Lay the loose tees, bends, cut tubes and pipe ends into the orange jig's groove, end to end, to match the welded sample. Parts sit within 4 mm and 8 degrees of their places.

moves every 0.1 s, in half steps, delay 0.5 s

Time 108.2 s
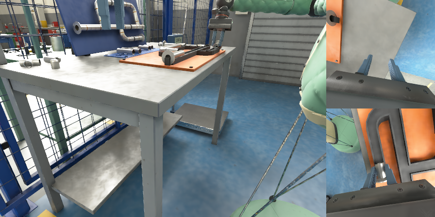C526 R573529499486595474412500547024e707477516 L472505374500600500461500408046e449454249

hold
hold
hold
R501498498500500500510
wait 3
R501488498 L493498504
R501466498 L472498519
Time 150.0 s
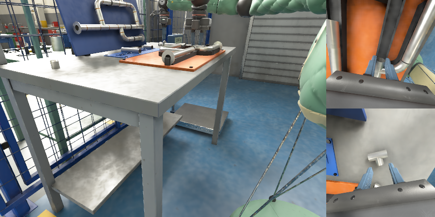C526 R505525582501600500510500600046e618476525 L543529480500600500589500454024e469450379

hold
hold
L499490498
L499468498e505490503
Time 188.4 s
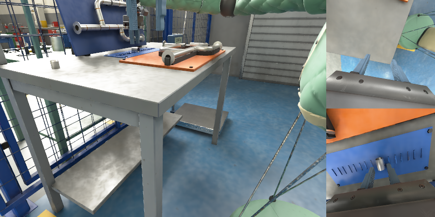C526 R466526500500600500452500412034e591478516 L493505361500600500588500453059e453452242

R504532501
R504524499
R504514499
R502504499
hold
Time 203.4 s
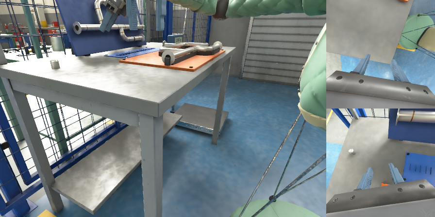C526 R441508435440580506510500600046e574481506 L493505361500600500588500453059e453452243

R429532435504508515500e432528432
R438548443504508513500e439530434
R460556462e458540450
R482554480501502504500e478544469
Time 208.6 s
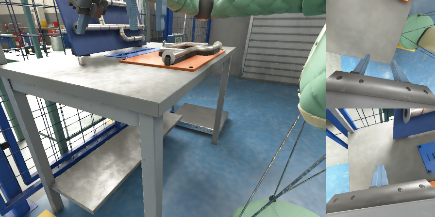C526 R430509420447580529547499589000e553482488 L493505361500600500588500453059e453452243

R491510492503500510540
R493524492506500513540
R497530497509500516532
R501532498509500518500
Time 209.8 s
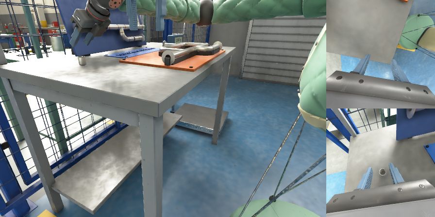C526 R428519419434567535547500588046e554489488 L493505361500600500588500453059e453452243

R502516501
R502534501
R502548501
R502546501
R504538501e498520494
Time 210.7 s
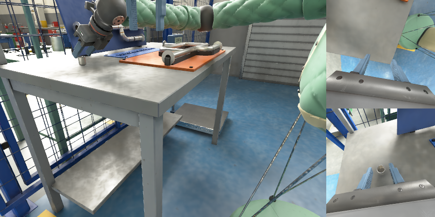C526 R428529419433565535547500588046e555495488 L493505361500600500588500453059e453452243

R502496501500500500460
R502496499500500500460
R502496499500500500460
R502496499500500500468
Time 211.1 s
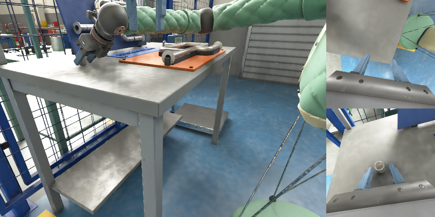C526 R428534419432564536547500588046e555497488 L493505361500600500588500453059e453452243

hold
hold
hold
hold
hold
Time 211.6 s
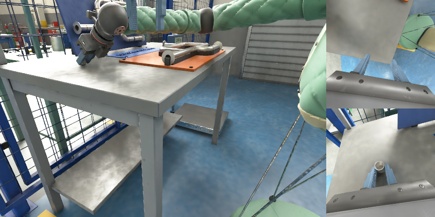C526 R428534419432564536547500588024e555497488 L493505361500600500588500453059e453452243

hold
R504496499
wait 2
R502496499
hold
R502492499
R502470499
R504442501
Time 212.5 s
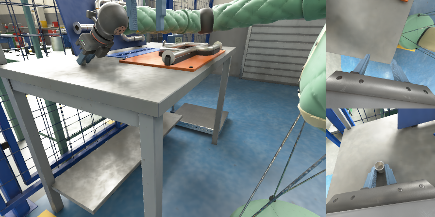C526 R428534419432564536547500588024e555497488 L493505361500600500588500453059e453452243

R517416510496494495500
R533402522495488489500
R554410541492480481500
R573428552489474476500e570456561
R587454562488470472500
R595474568489468470500
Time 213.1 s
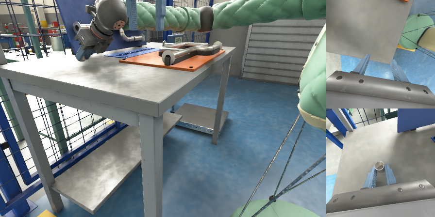C526 R429526419432565535546500589024e555492490 L493505361500600500588500453059e453452243

R597490570490468467500
R599494569492468467500
R602498572496468466500
R600500571497468468500
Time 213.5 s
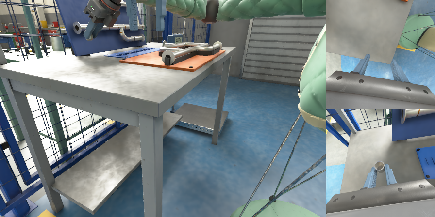C526 R438511426437574524535500594024e565484499 L493505361500600500588500453059e453452243

R602500572499468467500
R605500574501468466500
R605498576504468465500e563482523 Le497504505
R605498576506466465500e560480520
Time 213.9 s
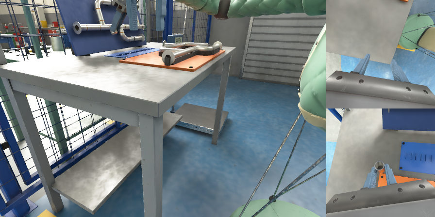C526 R460508443454589504509500600024e588480514 L493505361500600500588500453059e453452242

R607498575506466465500e555482517
R609500574508466464500e554486513
R608498577511466466500e556482513
R608500577513466467500
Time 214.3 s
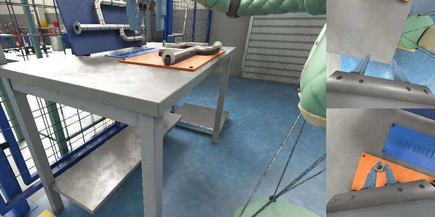C526 R481508458475597497486500599024e604477521 L493505361500600500588500453059e453452242

R605500576516468468500
R608498577518466470500
R608498577521466471500
R607500575521466471500e566484506
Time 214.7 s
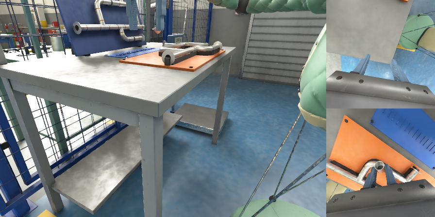C526 R499508472497600499465500594024e615474524 L493505361500600500588500453059e453452242

R607500575523468472500e571464502
R608498577526468474500e579446498
R603500574527468478500e582450495
R602506572527468478500e588462493
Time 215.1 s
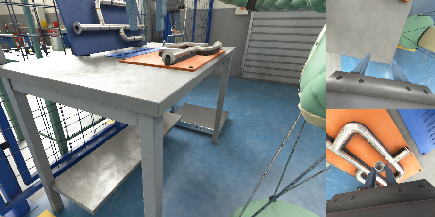C526 R521508489517598512443500582024e629470527 L493505361500600500588500453059e453452242

R600518571524472481500e588462489
R591530563519478486500e581462485
R568540547512486492500e559484489
R538544524505492496500e526508497
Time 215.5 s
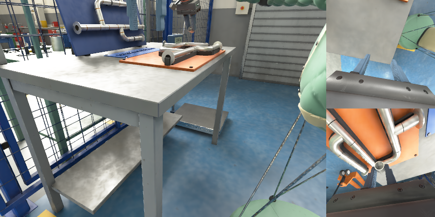C526 R542508505529590533425500566024e646462528 L493505361500600500588500453059e453452242

R515530510
R502510501
hold
R501496498
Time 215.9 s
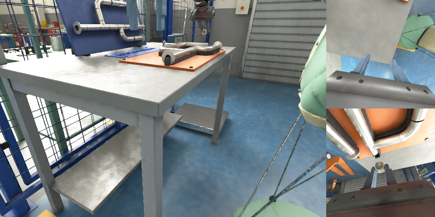C526 R562512520531579554413500550024e666454526 L493505361500600500588500453059e453452242

R503498497
R501512498
R499524498
R496530495
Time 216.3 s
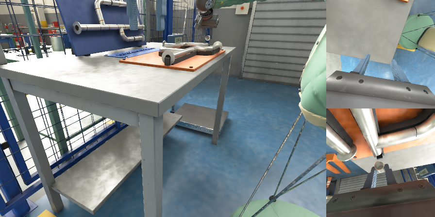C526 R567519524530577556412501547024e671455525 L493505361500600500588500453059e453452242

R496530493
R498524492
R500516494
R501510498
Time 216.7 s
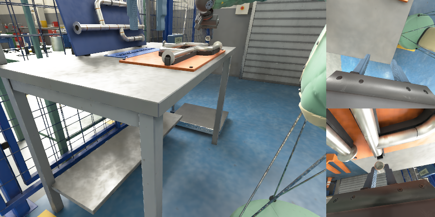C526 R567520524530577556412500547024e671455525 L493505361500600500588500453059e453452242

hold
hold
hold
R501496498500500500511
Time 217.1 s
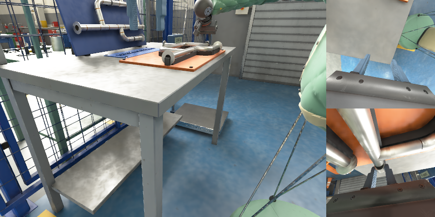C526 R566526523530577556412501547024e668458526 L493505361500600500588500453059e453452242

hold
hold
hold
R501484498
R501462498
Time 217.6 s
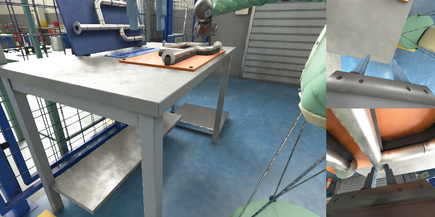C526 R566528523530577557412500547024e668458526 L493505361500600500588500453059e453452242

R502436499495500504500
R505418503486500508500e529478492
R515410510477502513525e550484487
R524414518472502517500e562494484
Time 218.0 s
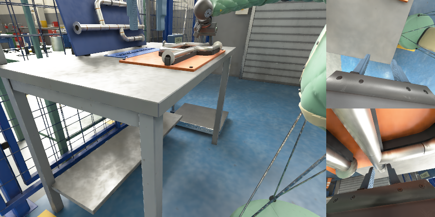C526 R566528523530577557412501547035e668458526 L493505361500600500588500453059e453452242

R536430529468500518500e574504481
R545446541468500518500
R556464550468500520500
R564482554468500520500
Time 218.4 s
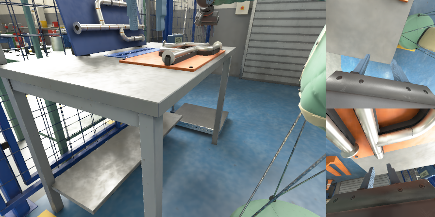C526 R567512524526583549412500547036e676454524 L493505361500600500588500453059e453452242

R566496554468500518500
R564504554468500518500
R553512547473500516500
R542522536481500512500
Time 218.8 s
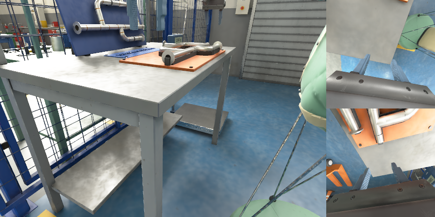C526 R576500532515595527412500547060e694458520 L493505361500600500588500453059e453452242

R524520518491500505500
R512510507496500501500
hold
hold
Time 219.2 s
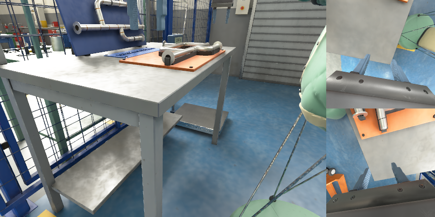C526 R589501544502600504412500547060e709466514 L493505362500600500588500453059e453452242

hold
hold
R499498498
R497498497
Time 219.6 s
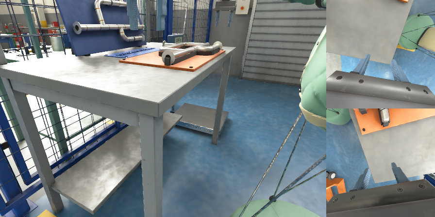C526 R592505547500600499412500547060e712467513 L493505361500600500588500453059e453452242

R496496495
hold
hold
hold
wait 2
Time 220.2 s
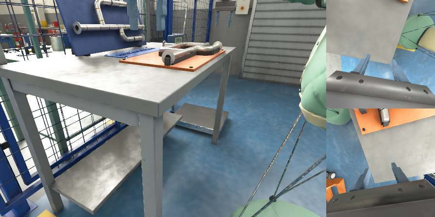C526 R592505547500600500412500547060e712467513 L493505362500600500588500453059e453452242

hold
hold
hold
hold
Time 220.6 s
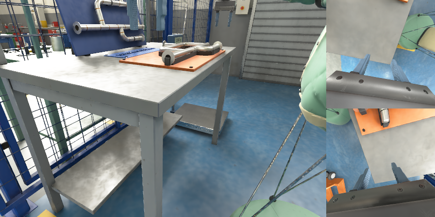C526 R591505547500600500412500547060e712467513 L493505361500600500588500453059e453452242

hold
hold
hold
hold
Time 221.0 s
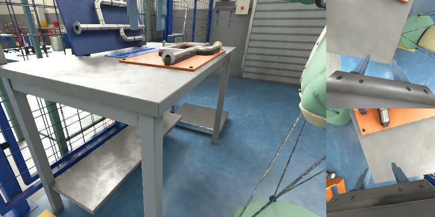C526 R591505547500600500412500547060e712467513 L493505361500600500588500453059e453452242

done
